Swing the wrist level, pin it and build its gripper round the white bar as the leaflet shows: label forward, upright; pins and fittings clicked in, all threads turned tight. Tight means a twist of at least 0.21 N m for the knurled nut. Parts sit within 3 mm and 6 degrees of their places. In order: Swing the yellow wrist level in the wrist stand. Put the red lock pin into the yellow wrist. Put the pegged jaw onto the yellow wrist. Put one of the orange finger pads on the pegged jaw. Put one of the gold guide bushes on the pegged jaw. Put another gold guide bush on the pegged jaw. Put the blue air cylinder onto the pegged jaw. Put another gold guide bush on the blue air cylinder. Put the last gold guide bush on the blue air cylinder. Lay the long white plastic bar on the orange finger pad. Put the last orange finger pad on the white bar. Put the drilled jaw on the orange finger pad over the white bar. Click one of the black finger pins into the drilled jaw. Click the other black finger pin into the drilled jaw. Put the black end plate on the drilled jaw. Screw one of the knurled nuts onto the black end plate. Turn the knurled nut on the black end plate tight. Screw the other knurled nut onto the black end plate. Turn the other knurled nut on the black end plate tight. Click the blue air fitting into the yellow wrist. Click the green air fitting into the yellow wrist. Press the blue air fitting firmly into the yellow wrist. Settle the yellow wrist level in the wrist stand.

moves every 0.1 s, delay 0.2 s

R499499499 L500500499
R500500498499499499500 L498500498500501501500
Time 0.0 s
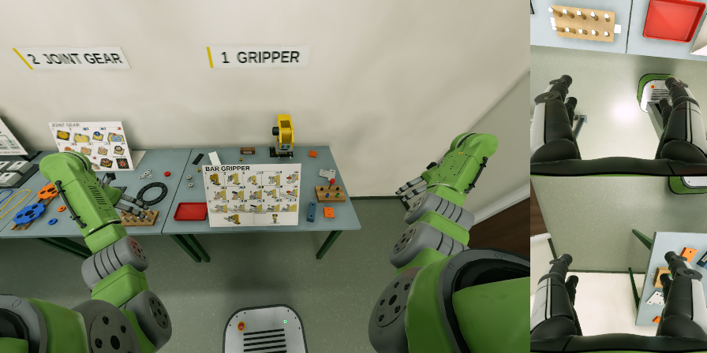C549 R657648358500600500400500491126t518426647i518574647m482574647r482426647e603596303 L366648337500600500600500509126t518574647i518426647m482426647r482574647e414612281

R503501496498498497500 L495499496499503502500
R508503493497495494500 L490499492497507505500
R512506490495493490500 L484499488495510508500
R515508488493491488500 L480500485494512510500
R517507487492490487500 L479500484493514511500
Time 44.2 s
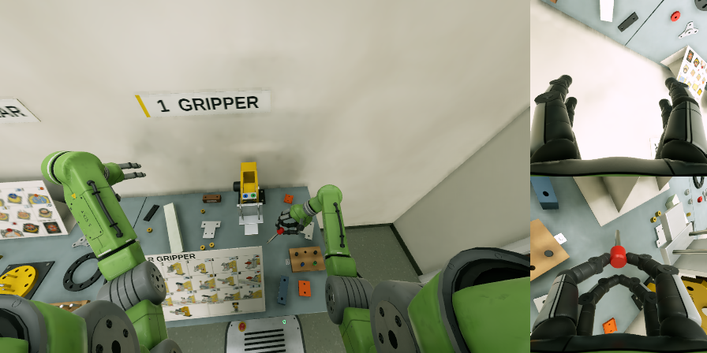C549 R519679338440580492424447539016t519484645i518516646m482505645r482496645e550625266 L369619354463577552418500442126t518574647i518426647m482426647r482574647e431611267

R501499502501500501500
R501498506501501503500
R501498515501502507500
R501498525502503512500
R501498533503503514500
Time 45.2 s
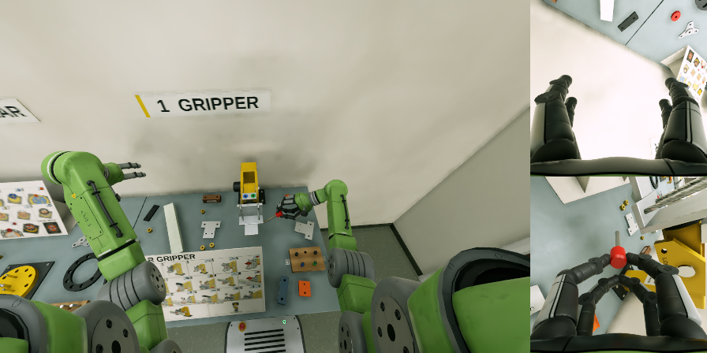C549 R519678358419558501447425539016t518484645i518516646m482505645r482496645e555625281 L369620354463577552419500442126t518574647i518426647m482426647r482574647e431611267

R502494536504505517500
R504493531504505516500
R506492517504505516500
R508491497504505516500
R508493483503504514500
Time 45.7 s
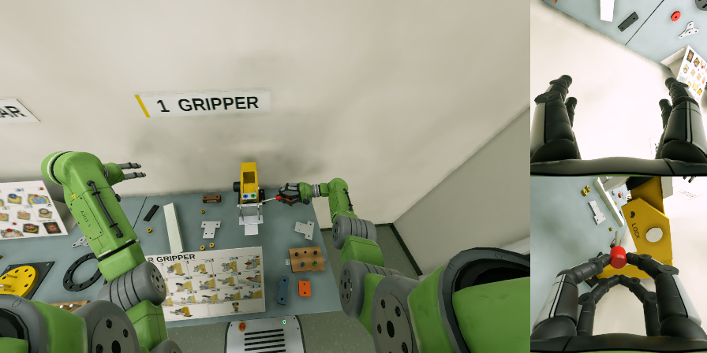C549 R520674377405530510476410537016t518484645i518516646m482505645r482496645e562620303 L370620354463577552419500442126t518574647i518426647m482426647r482574647e431611266

R505494478502503511500
R500495482502502508500
R495498489
R494499496500500502500
hold
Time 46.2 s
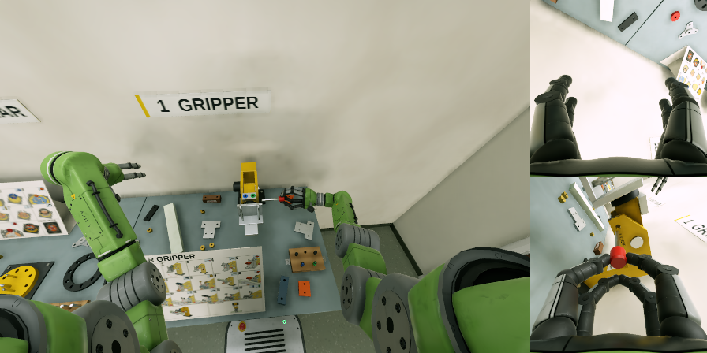C549 R522671371402510517497406533016t518484645i518516646m482505645r482496645e564624298 L369619354463577552419500442126t518574647i518426647m482426647r482574647e431611267

hold
hold
hold
hold
R500499498t501531483i499455468
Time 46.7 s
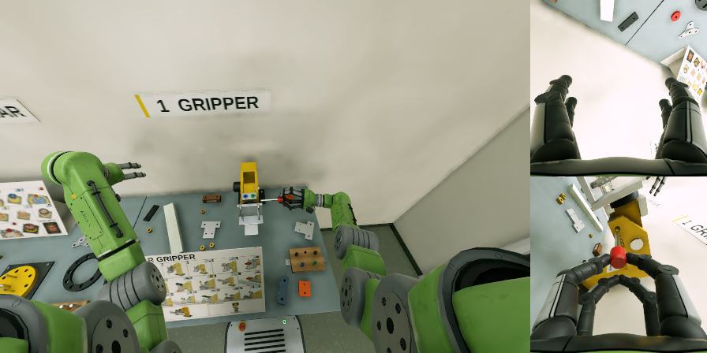C549 R520671370402509517498406534016t518484645i518516646m482505645r482496645e563624297 L370620354463577552419500442126t518574647i518426647m482426647r482574647e431611266

Ri499455468
Ri499455468
Ri499455468
Ri499455468
Ri499455468
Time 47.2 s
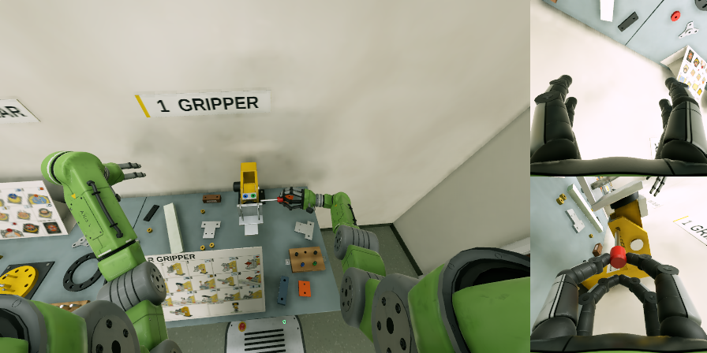C549 R521671370402509517497406534016t518484645i518516646m482505645r482496645e563625297 L370620354463577552419500442126t518574647i518426647m482426647r482574647e431611267

Ri498455468
Ri498455468
R499499498i498455468
R497499497500500501500i498455468
R495498497i498455468
R494498498i498455468
R493499498i498455467
R492500497i498455467
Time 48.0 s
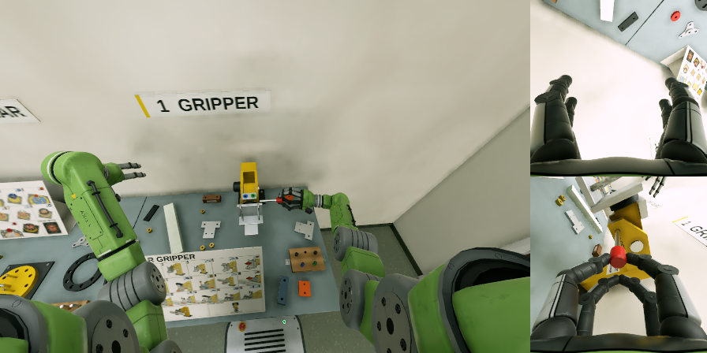C549 R519671370402508517498406534016t518484645i518516646m482505645r482496645e563625296 L370620354463577552419500442126t518574647i518426647m482426647r482574647e431611267

R491499497500500501500i498455468
R488499498i498455468
R484499498500500501500i498455468
R481500497i498455468
R479499497500500501500i498455468
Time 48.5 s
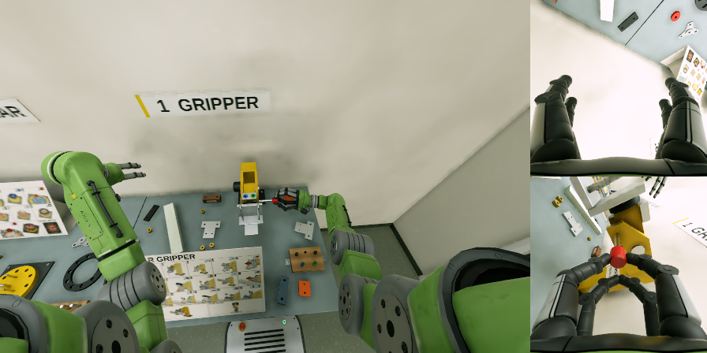C549 R513671369402507517499406534016t518484645i518516645m482505645r482496645e560626295 L370620354463577552419500442126t518574647i518426647m482426647r482574647e431611267

R479499497i498455468
R483499497500500501500i498455468
R488499498i498455468
R492499498i498455468
R495499498i498455468
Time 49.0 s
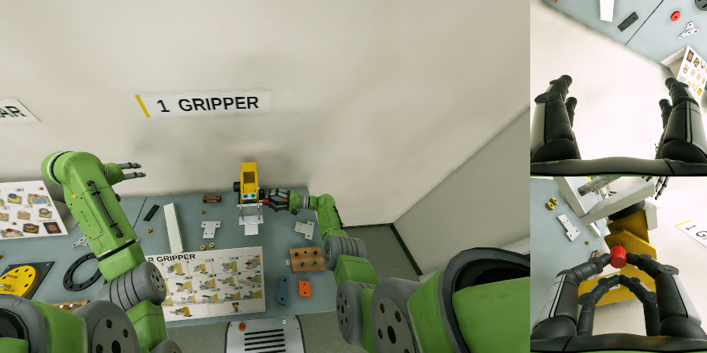C549 R503671368402506516500406534016t518484645i518516645m482505645r482496645e555628292 L370620354463577552419500442126t518574647i518426647m482426647r482574647e431611267

R496499498i498455468
Ri498455468
Ri498455468
Ri498455468
Ri498455468
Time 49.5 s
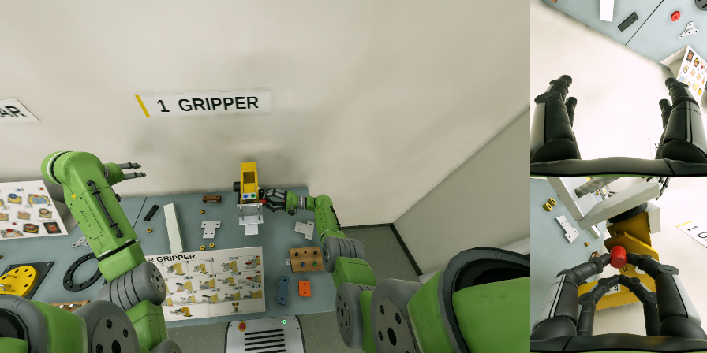C549 R501671368402506516500406534016t518484645i518516645m482505645r482496645e554629291 L370620354463577552419500442126t518574647i518426647m482426647r482574647e431611267

Ri498455468
Ri498455468
Ri498455468
Ri498455468
R500499499i498455468
R498498499i498455468
R496498498501500499500i498455468
R496498498i498455468
R497499498500500499500i498455468
Ri498455468
Ri498455468
Ri498455468
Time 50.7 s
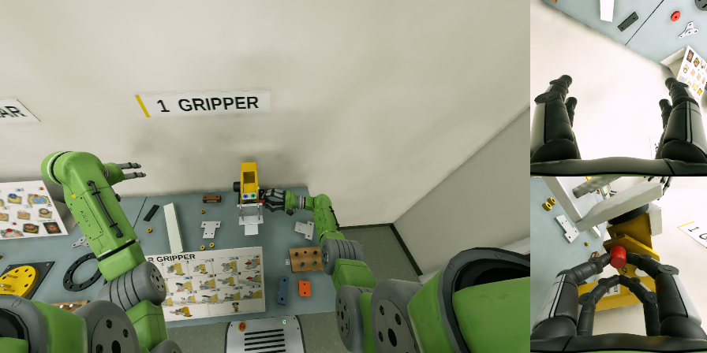C549 R499671368402507517499406534016t518484645i518516645m482505645r482496645e554629290 L370620354463577552419500442126t518574647i518426647m482426647r482574647e431611267

Ri498455468
Ri498455468
Ri498455468
Ri498455467
Ri498455467
Rt500517493i498474487m500476486r500524486
Rt500501500i500499500m500499500r500501500
Rt500499500i500501500m500501500r500499500
Rt500499500i500501500m500501500r500499500
Rt500499499i500501499m500501499r500499499
R499499499t500498499i500501499m500502499r500498499
Rt500491500i500509500m500512500r500488500
Rt500488501i500509501m500517501r500483501
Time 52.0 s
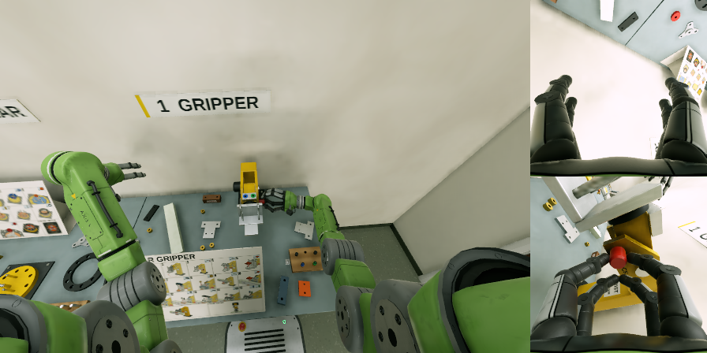C549 R499671368402507516499406534022t518481646i518518646m482508646r482493646e553629290 L370620354463577552419500442126t518574647i518426647m482426647r482574647e431611267

Rt500493501i500506501r500485501
Rt500499501i500501501
Rt500503500m500504500r500496500
Rt500504500
hold
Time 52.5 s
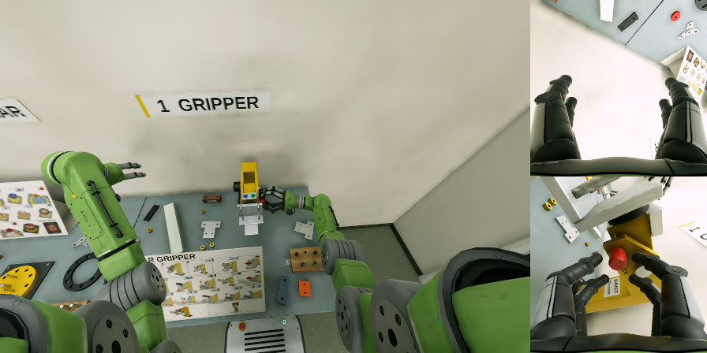C549 R499671368402507516499406534040t518471647i518526646m482524646r482476646e553629290 L370620354463577552419500442126t518574647i518426647m482426647r482574647e431611267

hold
hold
R508499500
R517500500500501499500e507496505
R525502499497503497500
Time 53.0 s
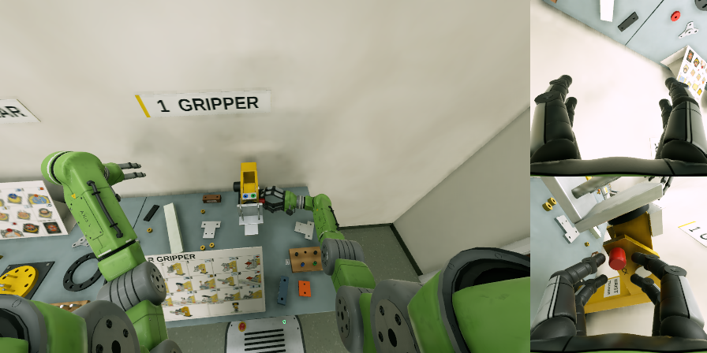C549 R499671368402507516498406534035t518474646i518526647m482526646r482475646e553629290 L370620354463577552419500442126t518574647i518426647m482426647r482574647e431611267

R528505497494505495500
R524508495491508492500
R518510494489510490500t500497500i500503500m500503500r500497500
R514511493488511489500t500491500i500509500m500508500r500491500
R513510494488512489500t500486500i500514500m500513500r500486500
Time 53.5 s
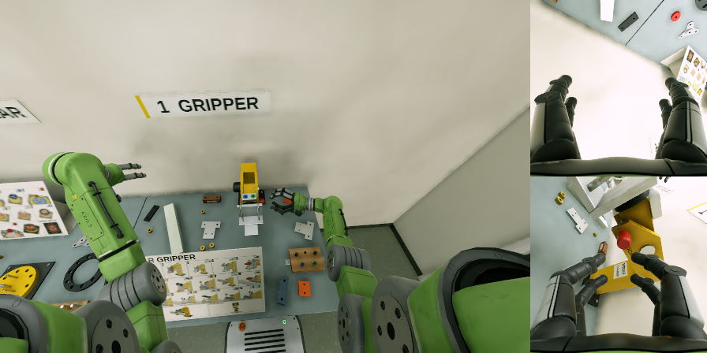C549 R511675367405519524493410544035t518474646i518526647m482526646r482474646e556629285 L369620354463577552419500442126t518574647i518426647m482426647r482574647e431611266

R513511494488512489500t500486500i500514500m500514500r500486500
R513511494488511490500
R514511495488511490500
R514511495488511489500
R514511494488511489500
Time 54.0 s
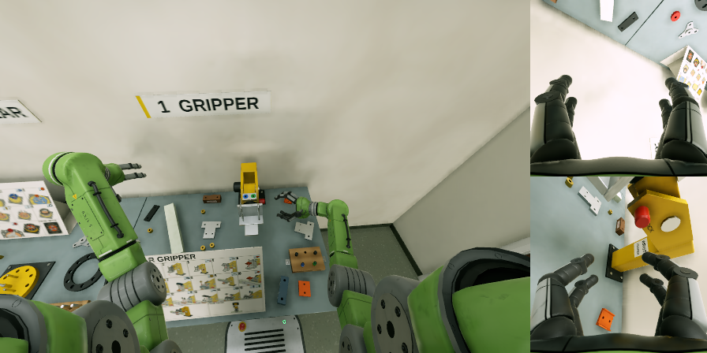C549 R519682365417543536488424564068t518457647i518542647m482542647r482458647e554630272 L370620354463577552419500442126t518574647i518426647m482426647r482574647e431611267

R513511494488511489500
R513511494488512489500
R513511495488512489500
R513512495487511489500
R513511495487511489500
